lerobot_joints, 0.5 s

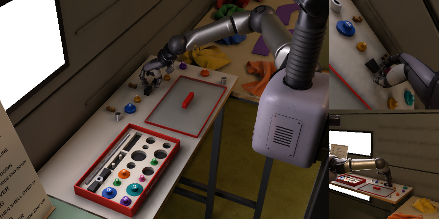R joints 105 57 54 89 78 34 -147, 587 -257 26, 0 0 -100, 99 14 0, 30, tips 13 18 105, 20 60 106, 5 60 105, -9 33 56. Torso joints 810. Base. Camera -40 882 914, 35 -71 -61, -89 -45 0
{"j1.pos": 105.4, "j2.pos": 57.3, "j3.pos": 53.9, "j4.pos": 89.3, "j5.pos": 78.4, "j6.pos": 33.9, "j7.pos": -146.8, "grip.pos": 38, "thumb_x.pos": 12.8, "thumb_y.pos": 17.5, "thumb_z.pos": 104.8, "index_x.pos": 20.2, "index_y.pos": 60.5, "index_z.pos": 105.5, "middle_x.pos": 4.9, "middle_y.pos": 60.4, "middle_z.pos": 105.2, "ring_x.pos": -8.6, "ring_y.pos": 33.5, "ring_z.pos": 55.6, "t1.pos": 809.6, "forward.pos": 0.0, "left.pos": 0.0, "turn_left.pos": 0.0}

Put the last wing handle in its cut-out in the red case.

{"j1.pos": 105.0, "j2.pos": 57.2, "j3.pos": 53.8, "j4.pos": 89.0, "j5.pos": 78.0, "j6.pos": 33.5, "j7.pos": -146.5, "grip.pos": 24, "thumb_x.pos": 12.8, "thumb_y.pos": 23.5, "thumb_z.pos": 104.8, "index_x.pos": 20.2, "index_y.pos": 54.5, "index_z.pos": 105.5, "middle_x.pos": 4.9, "middle_y.pos": 55.4, "middle_z.pos": 105.2, "ring_x.pos": -8.6, "ring_y.pos": 33.5, "ring_z.pos": 55.0, "t1.pos": 809.6, "forward.pos": 0.1, "left.pos": 0.2, "turn_left.pos": 0.0}
